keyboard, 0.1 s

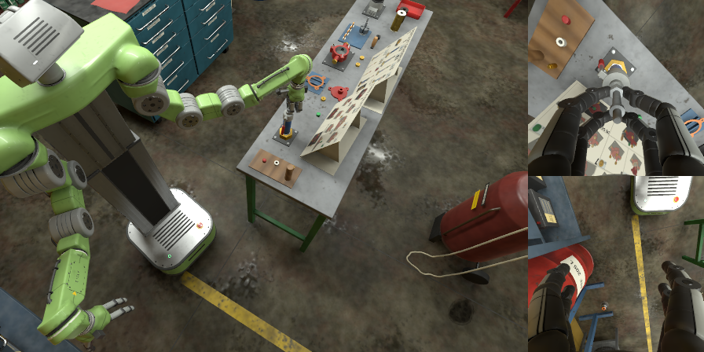R -458 1046 17, 0 100 0, 65 0 76, 126, tips 18 -74 147, 18 74 147, -18 74 147, -18 -74 147. L 166 1052 908, 0 100 1, -17 0 99, 10, tips 19 13 146, 18 -13 146, -18 -5 143, -18 5 143. Base. Camera 1261, 3 88 47, 100 -3 0

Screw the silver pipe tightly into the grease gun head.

L> a1 s3 e12 x10
